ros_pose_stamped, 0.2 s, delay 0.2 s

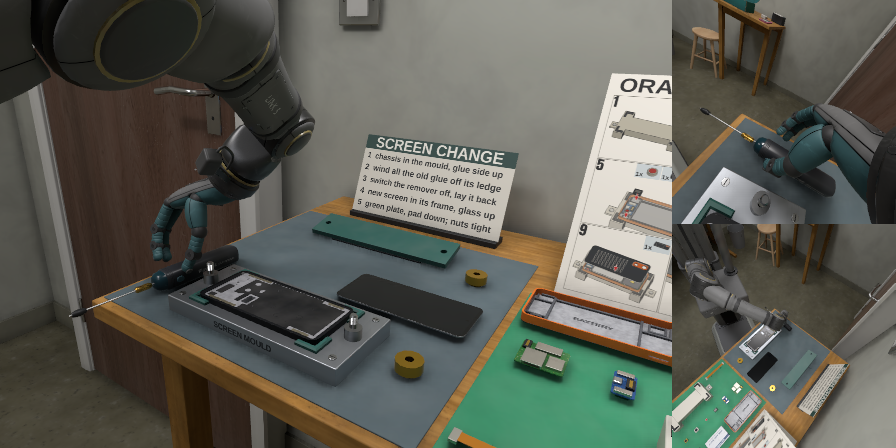R 392 293 38, -35 -12 -93, -33 95 0, 38, tips 12 14 105, 20 64 105, 6 65 105. Base. Camera 255 -271 286, 52 78 -34, 83 -55 2
pose: {position: {x: 0.3916, y: 0.2930, z: 0.0375}, orientation: {x: 0.163, y: -0.968, z: 0.032, w: 0.187}}
gripper: {position: 0.0375}
thumb: {thumb_x: 0.0124, thumb_y: 0.0142, thumb_z: 0.1048}
index: {index_x: 0.0199, index_y: 0.0639, index_z: 0.1053}
middle: {middle_x: 0.0057, middle_y: 0.0647, middle_z: 0.1053}
base: {forward: 0.0000, left: 0.0000, turn_left: 0.000}

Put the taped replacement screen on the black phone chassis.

pose: {position: {x: 0.4188, y: 0.2391, z: 0.0717}, orientation: {x: 0.063, y: -0.989, z: 0.012, w: 0.131}}
gripper: {position: 0.0376}
thumb: {thumb_x: 0.0126, thumb_y: 0.0142, thumb_z: 0.1048}
index: {index_x: 0.0199, index_y: 0.0640, index_z: 0.1052}
middle: {middle_x: 0.0056, middle_y: 0.0645, middle_z: 0.1053}
base: {forward: 0.0002, left: -0.0001, turn_left: 0.000}
